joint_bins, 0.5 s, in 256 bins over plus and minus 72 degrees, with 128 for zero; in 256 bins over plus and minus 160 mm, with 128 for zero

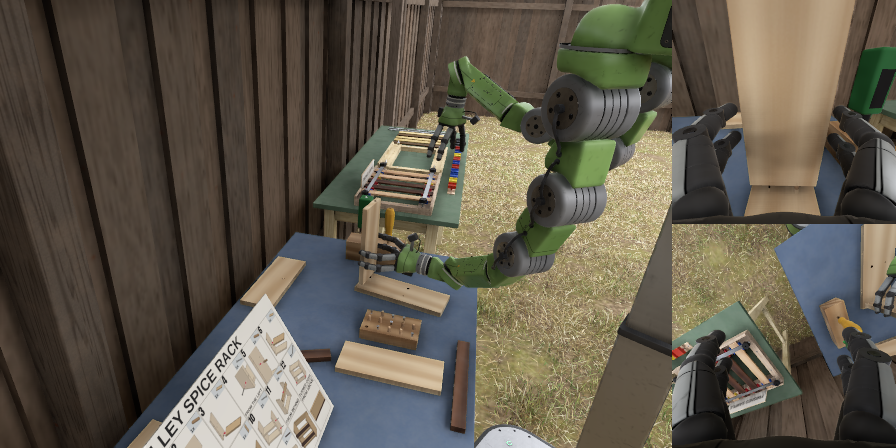R joints 5 16 73 28 120 148 23, 600 -241 364, 6 1 -100, -3 100 1, 126, tips 18 -74 147, 18 74 147, -18 74 147, -18 -74 147. L joints -28 -1 13 45 44 64 26, 594 124 130, 96 29 2, 29 -96 1, 108, tips 18 63 147, 18 -60 147, -18 -61 147, -18 63 147. Torso joints 838. Base. Camera -160 1064 790, 63 -65 -43, -71 -70 3

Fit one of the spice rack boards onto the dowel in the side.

128 128 128 128 128 128 128 255 128 128 128 128 128 128 128 128 128 128 128 128 128 103 152 155 151 115 101 231 128 127 128 128 128 128 128 128 128 128 126 128 128 128 128 128
